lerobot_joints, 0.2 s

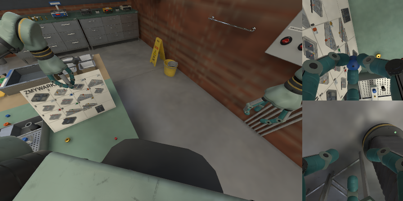R joints 110 70 -101 114 -119 115 35, 408 -380 291, 0 0 -100, -87 50 0, 48, tips 0 -32 147, 28 16 147, -28 16 147. L joints 122 79 -111 101 -126 124 -142, 392 502 311, 0 0 -100, -50 -87 0, 14, tips 0 16 146, 13 -7 146, -13 -7 146. Torso joints 480. Base. Camera 94 17 660, 62 12 -78, 20 -98 0
{"right_j1.pos": 109.9, "right_j2.pos": 70.1, "right_j3.pos": -101.2, "right_j4.pos": 113.5, "right_j5.pos": -119.1, "right_j6.pos": 115.3, "right_j7.pos": 34.6, "right_grip.pos": 34, "right_thumb_x.pos": 0.0, "right_thumb_y.pos": -31.9, "right_thumb_z.pos": 146.8, "right_index_x.pos": 28.0, "right_index_y.pos": 15.7, "right_index_z.pos": 147.1, "right_middle_x.pos": -27.7, "right_middle_y.pos": 16.1, "right_middle_z.pos": 146.9, "left_j1.pos": 122.2, "left_j2.pos": 79.4, "left_j3.pos": -110.6, "left_j4.pos": 100.9, "left_j5.pos": -125.9, "left_j6.pos": 124.2, "left_j7.pos": -142.2, "left_grip.pos": 10, "left_thumb_x.pos": 0.0, "left_thumb_y.pos": 15.6, "left_thumb_z.pos": 146.3, "left_index_x.pos": 12.7, "left_index_y.pos": -6.7, "left_index_z.pos": 146.4, "left_middle_x.pos": -13.3, "left_middle_y.pos": -7.1, "left_middle_z.pos": 146.2, "t1.pos": 479.9, "forward.pos": 0.0, "left.pos": 0.0, "turn_left.pos": 0.0}

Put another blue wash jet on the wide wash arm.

{"right_j1.pos": 109.7, "right_j2.pos": 69.9, "right_j3.pos": -101.3, "right_j4.pos": 112.8, "right_j5.pos": -119.0, "right_j6.pos": 115.1, "right_j7.pos": 34.2, "right_grip.pos": 34, "right_thumb_x.pos": 0.0, "right_thumb_y.pos": -32.3, "right_thumb_z.pos": 146.7, "right_index_x.pos": 28.1, "right_index_y.pos": 15.8, "right_index_z.pos": 147.0, "right_middle_x.pos": -28.5, "right_middle_y.pos": 15.5, "right_middle_z.pos": 146.8, "left_j1.pos": 121.9, "left_j2.pos": 78.8, "left_j3.pos": -110.6, "left_j4.pos": 100.5, "left_j5.pos": -125.6, "left_j6.pos": 123.9, "left_j7.pos": -142.0, "left_grip.pos": 0, "left_thumb_x.pos": 0.0, "left_thumb_y.pos": 3.5, "left_thumb_z.pos": 140.7, "left_index_x.pos": -0.4, "left_index_y.pos": 1.9, "left_index_z.pos": 139.0, "left_middle_x.pos": 0.0, "left_middle_y.pos": 2.6, "left_middle_z.pos": 138.1, "t1.pos": 479.9, "forward.pos": -30.6, "left.pos": 30.7, "turn_left.pos": -2.5}
